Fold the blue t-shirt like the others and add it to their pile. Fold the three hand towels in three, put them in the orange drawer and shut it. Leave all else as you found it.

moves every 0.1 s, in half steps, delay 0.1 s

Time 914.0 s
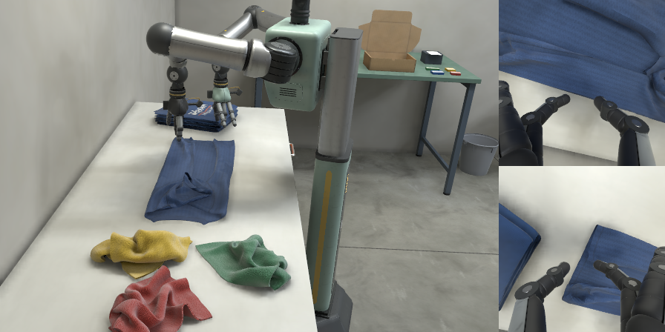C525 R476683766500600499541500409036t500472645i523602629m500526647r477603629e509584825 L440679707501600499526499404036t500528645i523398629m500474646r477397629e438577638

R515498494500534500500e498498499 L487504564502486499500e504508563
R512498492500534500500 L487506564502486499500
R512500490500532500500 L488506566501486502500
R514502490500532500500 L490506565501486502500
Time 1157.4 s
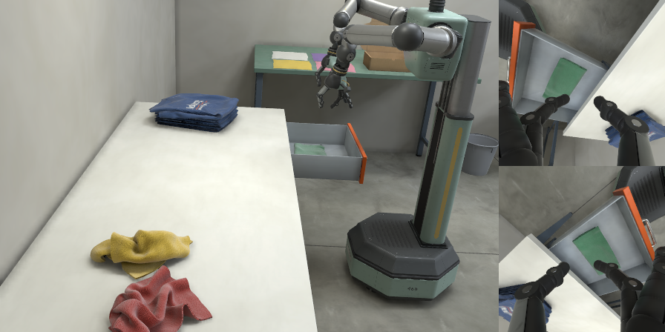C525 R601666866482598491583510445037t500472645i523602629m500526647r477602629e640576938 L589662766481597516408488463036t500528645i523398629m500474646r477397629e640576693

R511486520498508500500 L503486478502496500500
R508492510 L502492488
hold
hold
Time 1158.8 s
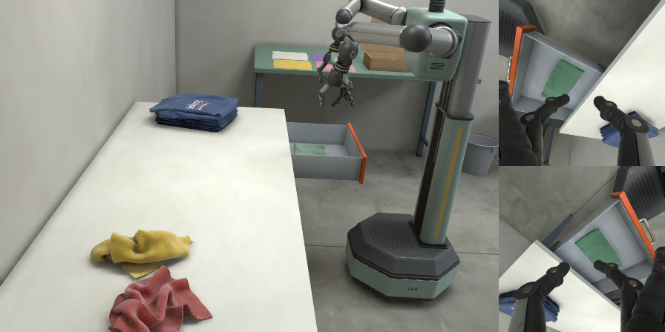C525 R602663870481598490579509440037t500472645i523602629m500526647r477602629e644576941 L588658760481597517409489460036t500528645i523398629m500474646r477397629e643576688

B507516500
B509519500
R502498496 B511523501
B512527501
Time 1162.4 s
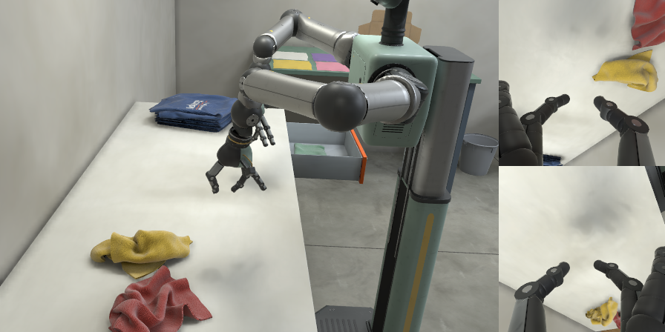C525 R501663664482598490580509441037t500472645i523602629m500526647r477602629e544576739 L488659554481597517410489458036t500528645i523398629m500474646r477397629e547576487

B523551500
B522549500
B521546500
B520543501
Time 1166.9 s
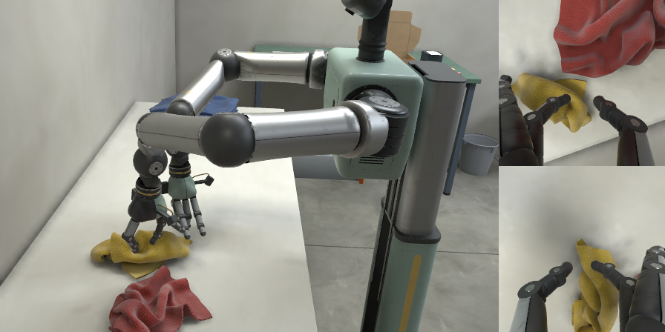C525 R460691564504600492547491412027t500477645i523598633m500521646r477601631e486593632 L442680519490599509432499427034t500527645i523398630m500475647r477397629e494584458

R508520502
R508524500
R508526500e498514490
R506526500e500512492
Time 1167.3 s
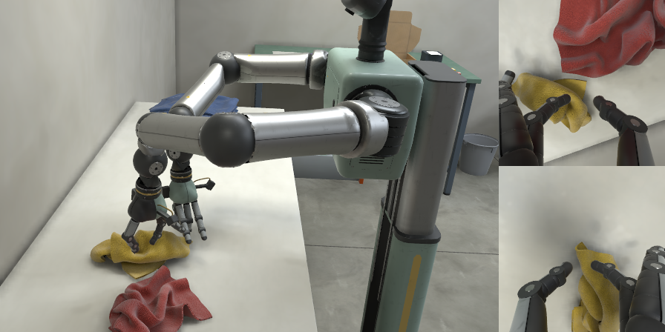C525 R461695564504600492547491412027t500477645i523598633m500521646r477601631e486596632 L442680519490599509432499427034t500527645i523398630m500475647r477397629e494584458

R504526502e500512492
R502526502e500516492
R502522502
R502516502
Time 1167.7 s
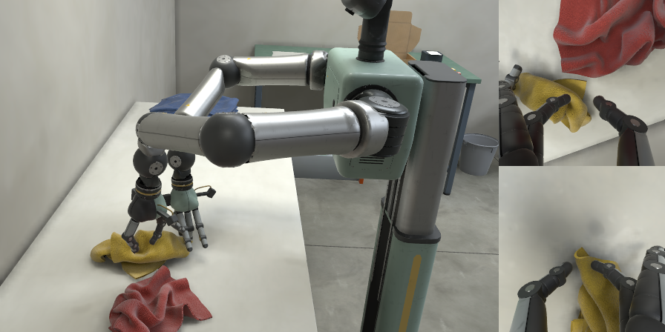C525 R461702564504600492547491412027t500477645i523598633m500521646r477601631e486599630 L442680519490599509432499427034t500527645i523398630m500475647r477397629e494585458

R502508500
hold
Rm500501501
hold
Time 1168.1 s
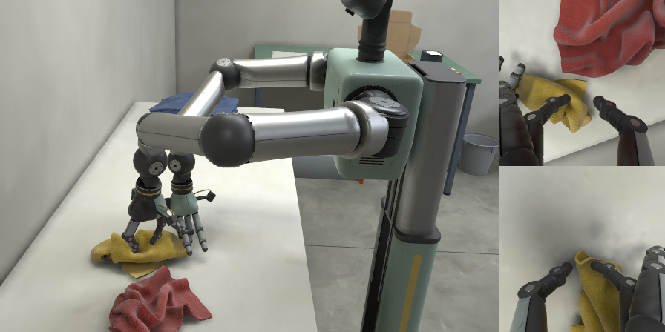C525 R461704564504600492547491412027t500477645i523598633m500521646r477601631e486600630 L442680519489599509432499427034t500527645i523398630m500475647r477397629e494585458

Rt500501500m500500501r500502498
Rt500504500m500497500
Rm500496500
Rt500504500
Rt500504500m500496500
Rt500504500
R502500502t500504500m500496500
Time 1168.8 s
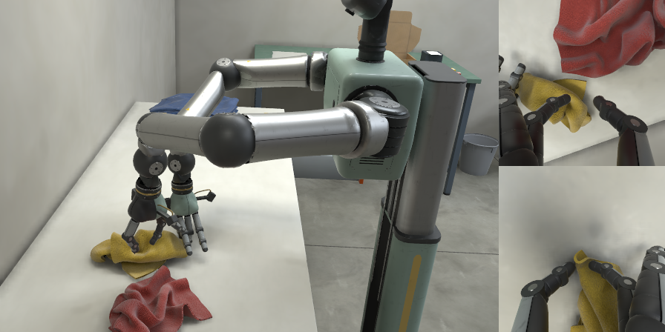C525 R461704564504600492547491412019t500481645i523598633m500518646r477600632e486600630 L442680519490599509432499427034t500527645i523398630m500475647r477397629e494585458

Rt500504500
Rt500504500m500496500
Rt500504500
Rt500504500m500496500
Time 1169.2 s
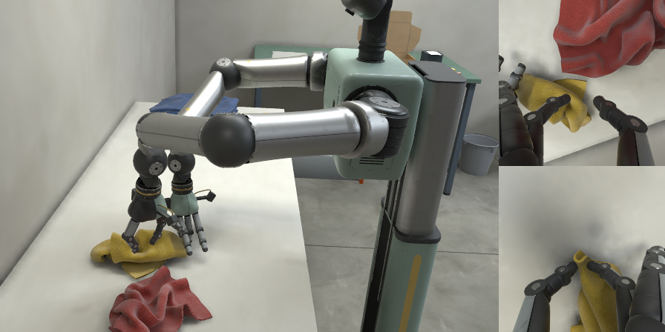C525 R461704564504600492547491412012t500485645i523598633m500515646r477600632e486600630 L442680519490599509432499427034t500527645i523398630m500475647r477397629e494585458

Rt500504500
Rt500504500m500496500
Rt500505500m500496500
Rt500505500m500495500
Rt500505500m500499500
Rt500506500
Rt500506498m500492497
Rt500515492i500502498m500476489r500500499
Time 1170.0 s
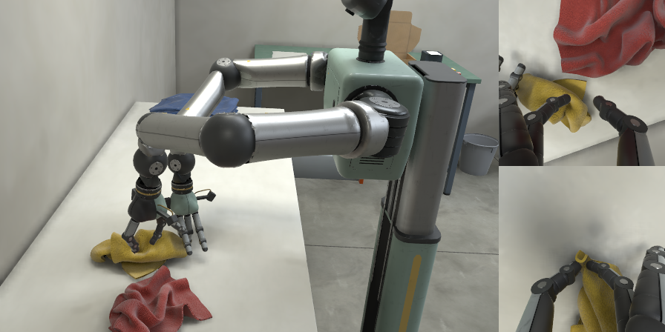C525 R461704564504600492547491412006t500491646i523598633m500514647r477600632e486600630 L442680519489599509432499427034t500527645i523398630m500475647r477397629e494585458

Rt500524485i500499501m500463478r500497502
Rt500526483i500496503m500459474r500494505
Ri500495504m500460475r500495504
R504502502t500525484i500495504r500496503
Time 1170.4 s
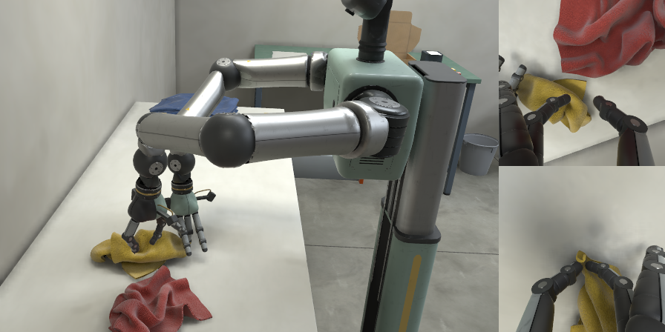C525 R461704564504600492547491412003t500493645i523595636m500513646r477593637e486600630 L442680519490599509432499427034t500527645i523398630m500475647r477397629e494585458

R504502500i500495504r500497502
Rr500497502
hold
R504502500r500498501
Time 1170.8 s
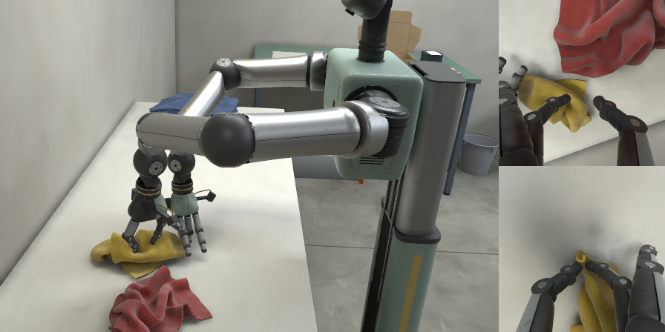C525 R461704563504600492547491412003t500492645i523588641m500512646r477589640e486600630 L442680519489599509432499427034t500527645i523398630m500475647r477397629e494585458

Rr500498501
R504504500r500498501
Rr500497502
Rr500496502
hold
Rr500498501
Rr500498501
Rr500497501
hold
hold
Rr500497501
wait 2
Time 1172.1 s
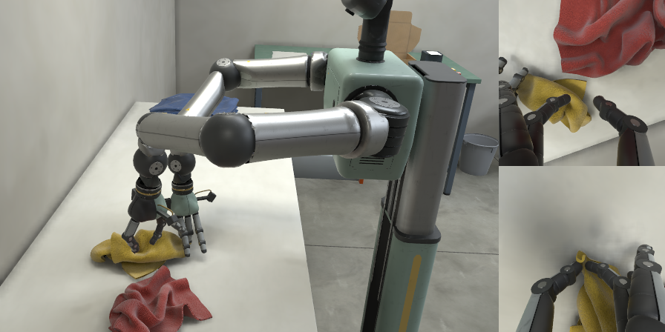C525 R461704563504600492547491412003t500492645i523588641m500512646r477579645e486600630 L442680519489599509432499427034t500527645i523398630m500475647r477397629e494585458

R504496502500496500500
R504488504500492502500
R502478508500486504500
R502466512498482504500
R502460514498482504500
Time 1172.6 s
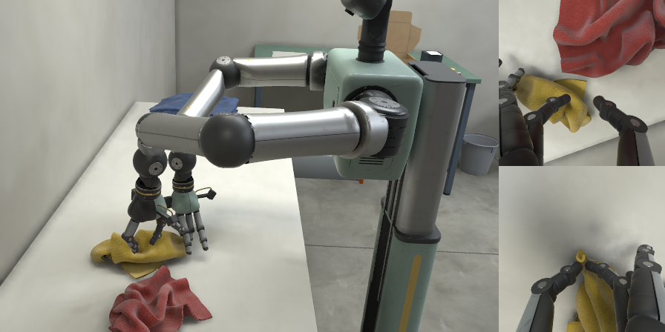C525 R461701564503600492554492416002t500492645i523588641m500512646r477578645e486597632 L442680519490599509432499427034t500527645i523398630m500475647r477397629e494585458

R500458516498480504500
R498460516498480506500
R498460518498480508500
R498460520498480508500
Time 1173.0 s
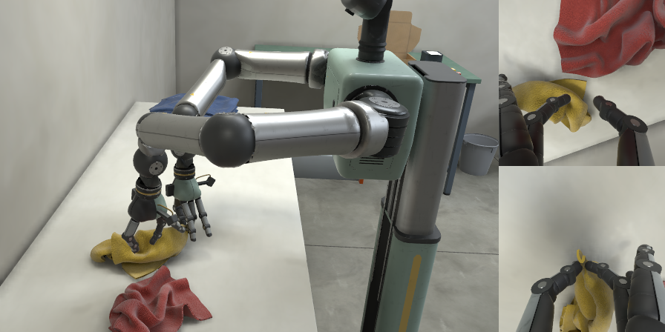C525 R461693567500600491564493424002t500492645i523588641m500512646r477578645e487592636 L442680519489599509432499427034t500527645i523398630m500475647r477397629e494585458

R496458522498480508500
R496458524498482508500
R496460524498484508500
R496468520500486506500
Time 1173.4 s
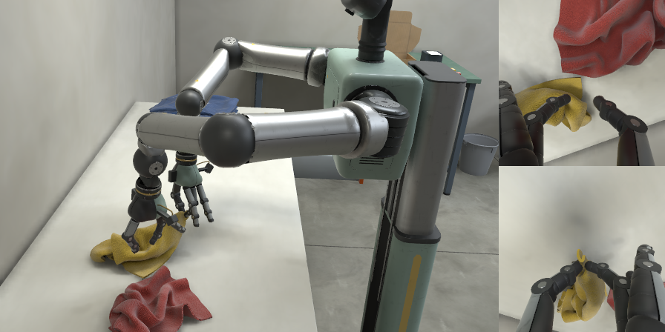C525 R460683572495599489576497435002t500492645i523588641m500512646r477578645e490584645 L442680519490599509432499427034t500527645i523398630m500475647r477397629e494585458

R496478514500490504500e506478514
R498488508 Le498492504
R502496502500498502500
hold
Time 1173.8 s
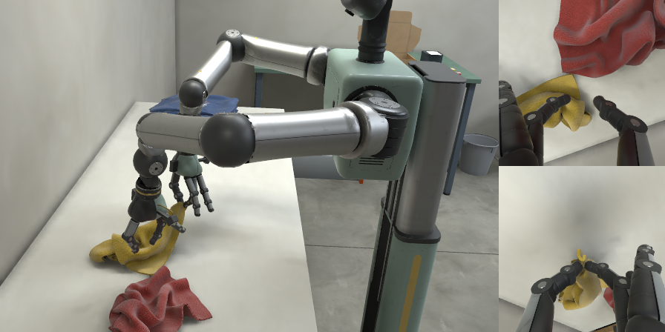C525 R459680575493599488580498439002t500492645i523588641m500512646r477578645e490581647 L442680519489599509432499427034t500527645i523398630m500475647r477397629e494584458

hold
hold
hold
hold
hold
hold
hold
hold
hold
Rm500462476
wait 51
R498500506 L504498504500496500500
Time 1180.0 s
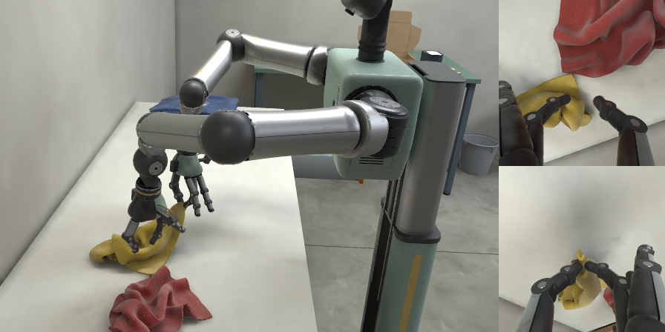C525 R459680575492599488580499440002t500492645i523588641m500512646r477578645e490581647 L442680519490599509432499427034t500527645i523398630m500475647r477397629e494583458

R494502510500498500500 L504500508502492500500
R492504516500494500500 L504502516502490500500
R488506520500492502500 L506502520500486502500
R486508526500492502500 L506502524500484502500
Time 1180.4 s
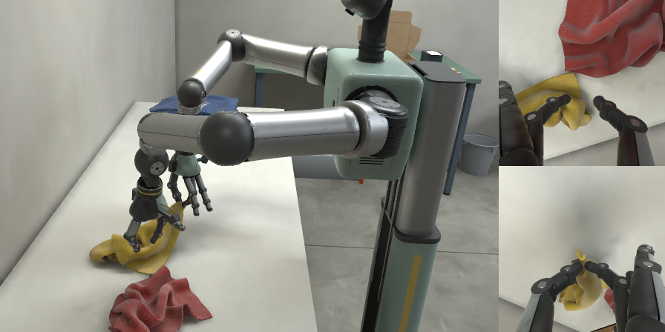C525 R457681577493599488582499442002t500492645i523588641m500512646r477578645e491581648 L443680521489599509436500423034t500527645i523398630m500475647r477397629e494584459

R484510528500492502500 L506504524500482502500
R484510528500492502500 L508506526500480502500
R486510528500492502500 L508506526500480502500
R488510528502492502500 L506504524500480500500
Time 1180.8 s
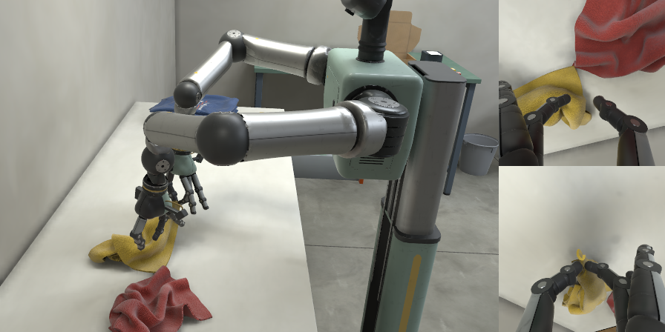C525 R454683583492599488585500447002t500492645i523588641m500512646r477578645e492582651 L444682526487599507448499415034t500527645i523398630m500475647r477397629e492586462

R488512528502492502500 L506504526502480502500
R490512528500492500500 L508504526502482502500
R492512530500492500500 L508504524500482502500
R492510530500492502500 L508504524500480502500
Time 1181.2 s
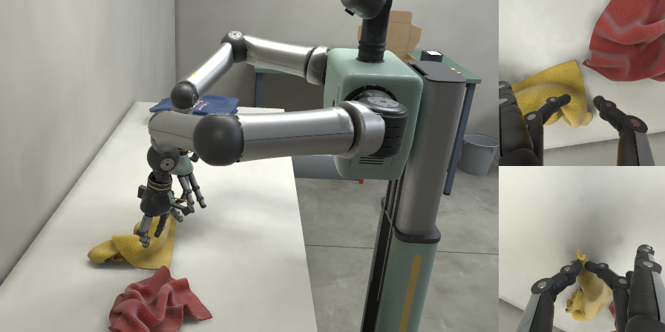C525 R451686589493599488588501452002t500492645i523588641m500512646r477578645e493584654 L445683532485599506461500408034t500527645i523398630m500475647r477397629e490588465

R492510530500492502500 L508504526500480500500
R494510528502494502500 L506504524500482500500
R496510526502494502500 L506504520500486502500
R498508520500494500500 L506504514502488502500
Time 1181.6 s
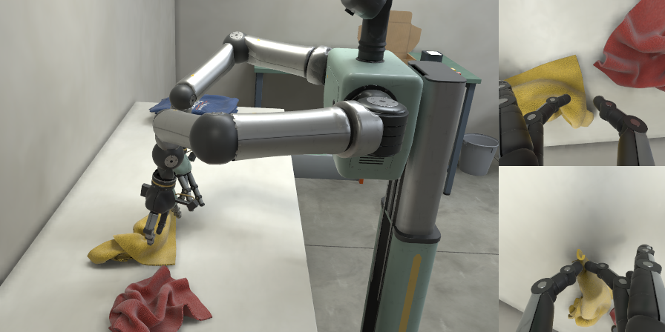C525 R449689595492599488590502457002t500492645i523588641m500512646r477578645e495584657 L446684537484599504474499403034t500527645i523398630m500475647r477397629e488589470

R500504512500496500500 L504502510502492502500
L502500504500496500500
R502498502
hold
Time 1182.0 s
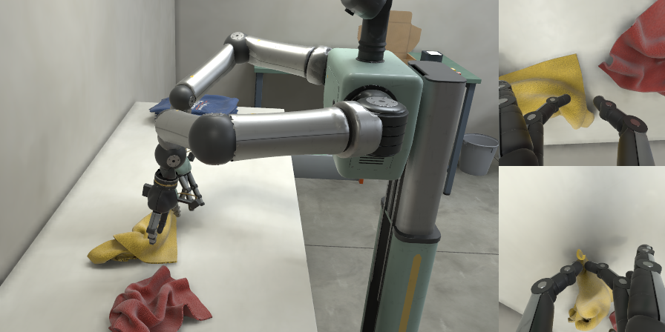C525 R449690597493599488591502459002t500492645i523588641m500512646r477578645e495585658 L446685539483599503479500402034t500527645i523398630m500475647r477397629e487590472

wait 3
R502498498
R500498496 L502498498
hold
hold
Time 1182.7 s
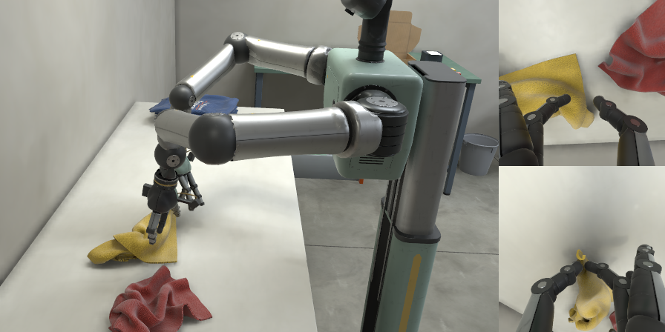C525 R448690597492599488591502459002t500492645i523588641m500512646r477578645e495585658 L446685539483599503479500402034t500527645i523398630m500475647r477397629e487590472

hold
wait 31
R502502500 L510498504500496502500t500501500
R502504500500498500500 L518500512500494502500t500502500m500498500
R504508498 L524504520500490502500
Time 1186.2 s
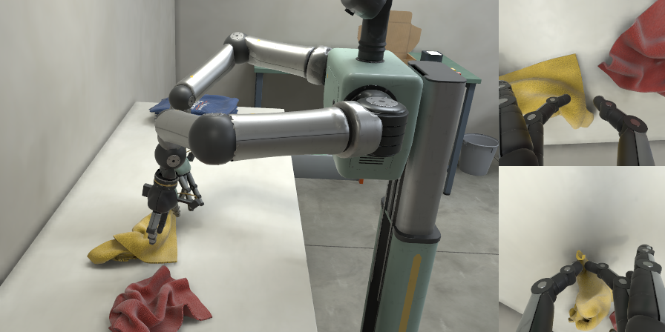C525 R448690597492599488591502459002t500492645i523588641m500512646r477578645e495585658 L447685539483598503480500402034t500527645i523398630m500475647r477397629e487590472

R504512498500498502500 L528506526500486504500
R502514498500498502500 L530510528500484506500e490496528
R502512498500498500500 L530516526500484506500e491490532
R502512498500498500500 L526522522500484504500e490500530
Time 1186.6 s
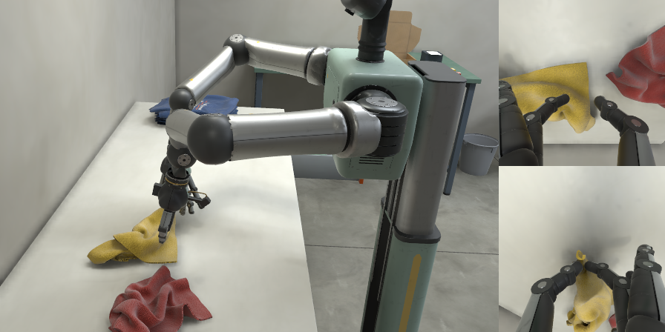C525 R448693597492599488592502461002t500492645i523588641m500512646r477578645e495587657 L453687544479598501491499400038t500529645i523398630m500473647r477397629e486590478

R502512498 L520526518500484504500e492514526
R502510498500498502500 L516528516500482504500
R502506498 L512528512500482506500
R502502500500498500500 L508530508500484506500
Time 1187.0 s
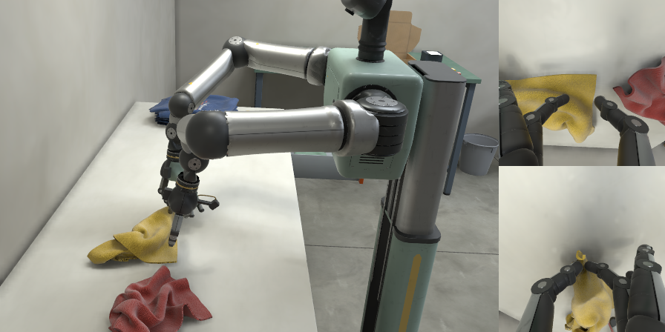C525 R448696597492599488592503462002t500492645i523588641m500512646r477578645e494589657 L457693548476597498504499400038t500529645i523398630m500473647r477397629e485594484

L504532506502488504500
L500536502502492502500
L496540498
R502498498 L496534498
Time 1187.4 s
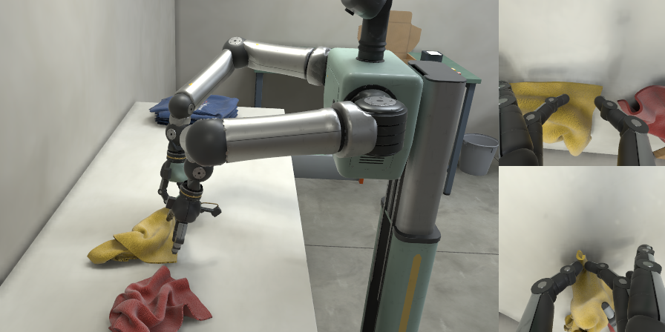C525 R448696597492599488593502462002t500492645i523588641m500512646r477578645e494589657 L457701550474597497513500401038t500529645i523398630m500473647r477397629e485600486

L496524498
L498510498
hold
hold
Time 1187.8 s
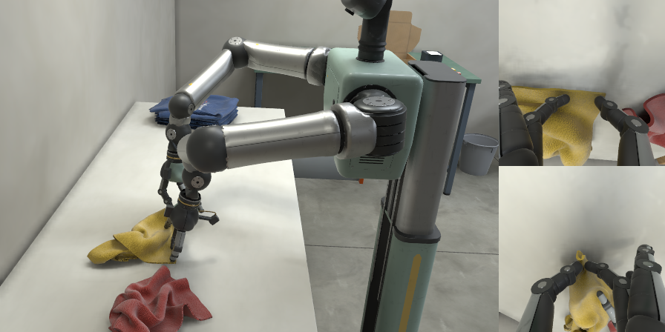C525 R448696597492599488593502462002t500492645i523588641m500512646r477578645e494589657 L456705549474597497512500401037t500529645i523398630m500474646r477397629e485602486

L502502498
Lt500500499m500499500
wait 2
L502502498
Lm500499501
hold
Lm500500501
Lt500496500i500501500m500506499r500503502
Lt500494499i500505504m500510498r500506505
Li500507506m500508498r500506505
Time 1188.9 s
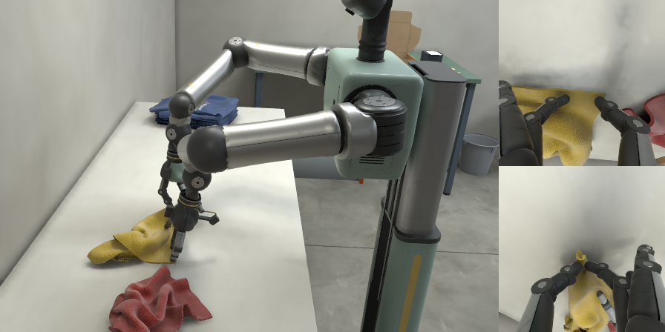C525 R449696597492599488593502462002t500492645i523588641m500512646r477578645e494589657 L456705550474597497512500401037t500528644i523399630m500474646r477398630e485602486

Li500505504m500504500r500506505
Lt500498500r500506505
Li500499499m500499501r500507505
Lt500500501i500497498r500504502
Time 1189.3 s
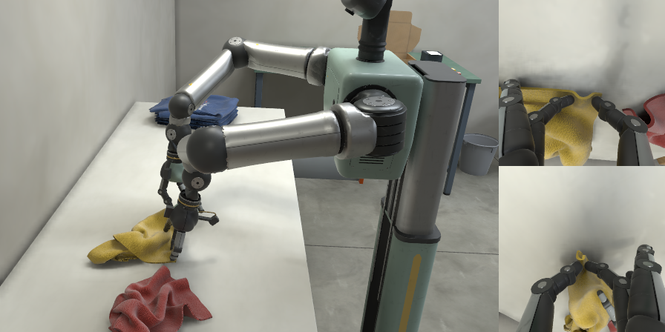C525 R448696597492599488593502462002t500492645i523588641m500512646r477578645e494589657 L456705549474597497512500401025t500524644i523407637m500481645r477406636e485602486

Lm500498501r500500499
Li500498498r500496497
Li500497497r500495497
Lr500495497
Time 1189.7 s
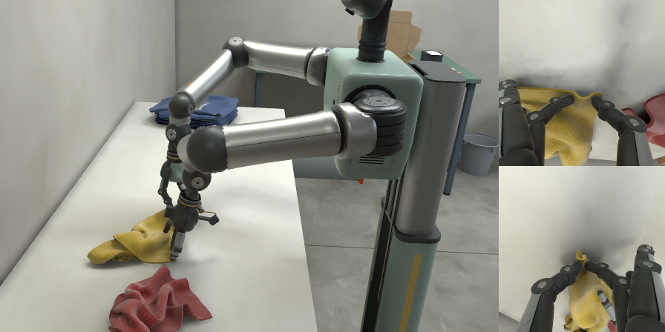C525 R448696597492599488593502462002t500492645i523588641m500512646r477578645e494589657 L456705549474597497512500401025t500523644i523404635m500481645r477407636e485602486

Lr500497498
Lr500498498
Li500499499r500498498
Li500499499m500498501
hold
Li500499499r500499499
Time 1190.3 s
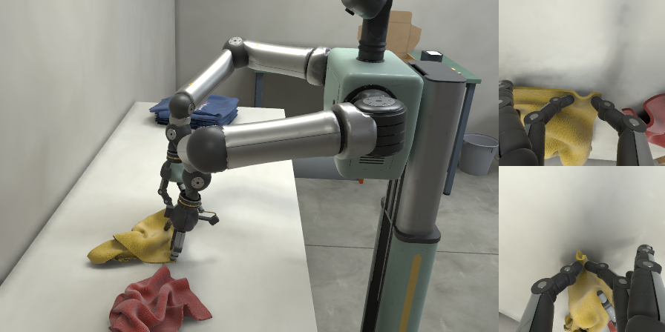C525 R448696597492599488593502462002t500492645i523588641m500512646r477578645e494589657 L456705549474597497512500401025t500523644i523400631m500480645r477400631e485602486

Li500499499r500499499
hold
hold
Li500499500
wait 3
Li500500499
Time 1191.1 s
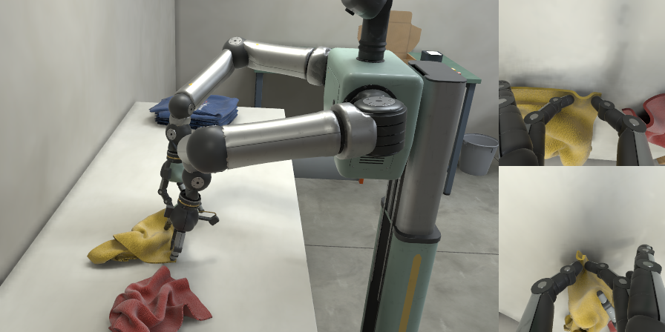C525 R448696597492599488593502462002t500492645i523588641m500512646r477578645e494589657 L456705549474597497512500401025t500523644i523399631m500480645r477400631e485602486

hold
hold
hold
hold
hold
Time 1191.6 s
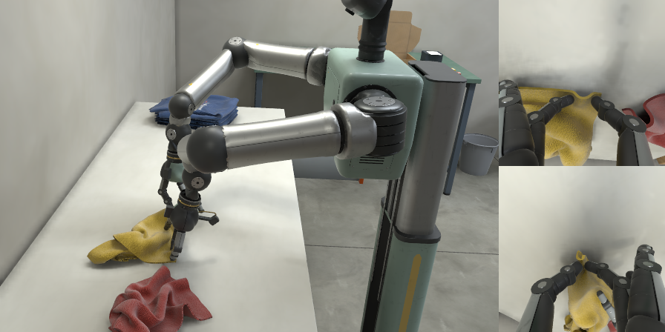C525 R448696597492599488593502462002t500492645i523588641m500512646r477578645e494589657 L456705549474597497512500401025t500523644i523403634m500480645r477400631e485602486

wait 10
L502502502t500495499i500496497m500507498r500500501
L502502504t500486495i500499499m500520492r500503503
Lt500477491i500502501m500532484r500506505
L502500502t500476490i500505504m500531483
L500498502t500480492i500505503m500524487r500506505
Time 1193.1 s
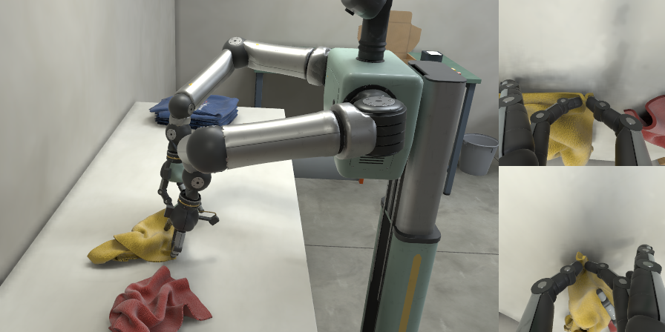C525 R448696597492599487593502462002t500492645i523588641m500512646r477578645e494589657 L456705550474597497512500401002t500513641i523406636m500494641r477403634e485602487

Lt500481492i500503502m500525487r500507505
L502498502t500481491m500526486
Lt500480490i500506503m500527484r500506504
L502500502r500506503
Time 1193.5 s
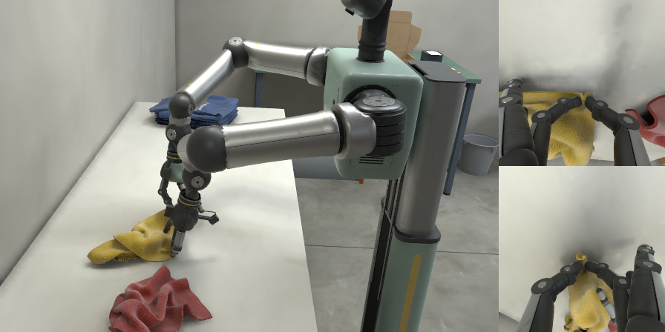C525 R448696597492599488593502462002t500492645i523588641m500512646r477578645e494589657 L456705551474597497512500401001t500513642i523411639m500493642r477410639e485602488

L500500502i500505503m500527484r500506503
L500500502i500506503r500505503
L502500502i500506503r500506503
L502500502i500504502r500506503
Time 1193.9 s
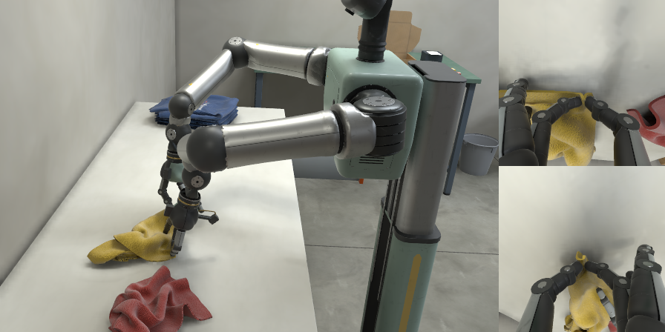C525 R448696597492599488593502462002t500492645i523588641m500512646r477578645e494589657 L456705552474597497512500401001t500513642i523417643m500494642r477415642e484602488

Li500504502r500504502
Lt500479490i500504502r500504502
Lr500504502
hold
Lt500479489m500528483
L502500498498500500500r500503501
hold
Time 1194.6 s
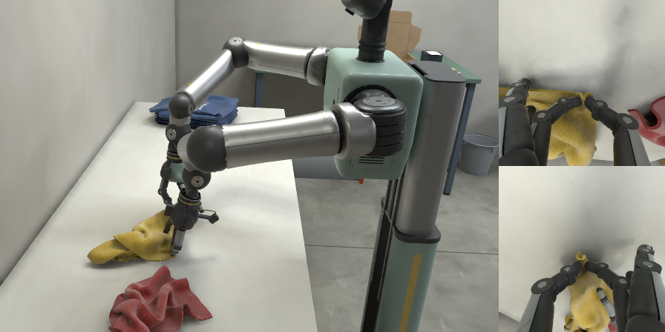C525 R448696597492599488593502462002t500492645i523588641m500512646r477578645e494589657 L456705552474597497512500401001t500512643i523419644m500493642r477419644e484602489

Lr500503501
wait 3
R502492500 L500496498
R502486500500502502500 L500488498
R502480502500502504500 L500480498500502502500i500503501
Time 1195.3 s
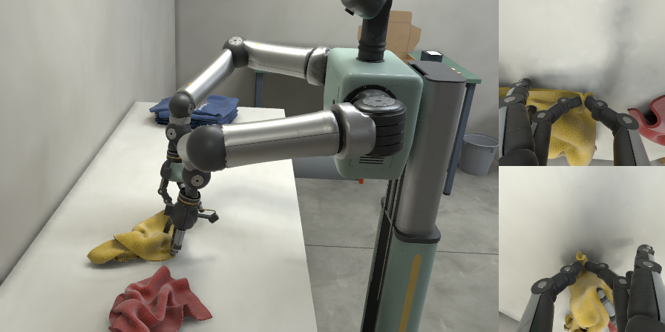C525 R448695597492599488592503462002t500492645i523588641m500512646r477578645e495588657 L456704552474597497512500401001t500512643i523421645m500493642r477421644e484602489

R502476504498502504500 L498474498t500482491i500502501m500524487e498480498
R500470504498504504500 L498468500500502502500
R500464506498504506500 L496462502500502502500t500481491m500525486
R500460506498504508500e510474514 L496456500502502502500m500526485
